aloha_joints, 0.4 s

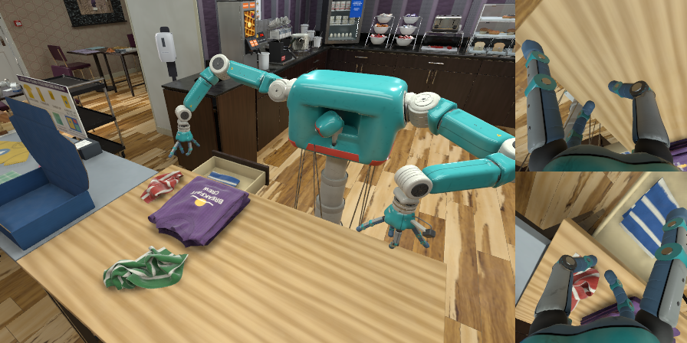R joints 16 108 -69 82 -53 37 61, 237 -734 892, 12 -6 -99, 9 100 -5, 20, tips 0 -17 123, 95 0 109, 0 16 123, -96 0 108. L joints 61 67 -65 111 -97 84 68, 422 293 959, 0 0 -100, 98 19 0, 33, tips 0 23 123, 91 0 113, 0 -23 123, -96 0 108. Torso joints 508. Base. Camera 1112 249 1590, -71 -44 -55, -51 86 -2
[1.070, 1.162, -1.132, 1.943, -1.694, 1.465, 1.187, 0.26, 0.000, 0.023, 0.123, 0.091, 0.000, 0.113, 0.000, -0.023, 0.123, -0.096, 0.000, 0.108, 0.278, 1.880, -1.206, 1.430, -0.918, 0.641, 1.065, 0.16, 0.000, -0.017, 0.123, 0.095, 0.000, 0.109, 0.000, 0.016, 0.123, -0.096, 0.000, 0.108, 0.508, 0.000, 0.000, 0.000]

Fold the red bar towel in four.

[1.070, 1.161, -1.132, 1.943, -1.694, 1.466, 1.187, 0.25, 0.000, 0.023, 0.123, 0.095, 0.000, 0.110, 0.000, -0.023, 0.123, -0.096, 0.000, 0.108, 0.345, 1.751, -1.181, 1.293, -0.996, 0.640, 1.316, 0.17, 0.000, -0.017, 0.123, 0.096, 0.000, 0.109, 0.000, 0.017, 0.123, -0.096, 0.000, 0.109, 0.508, 0.000, 0.000, -0.001]
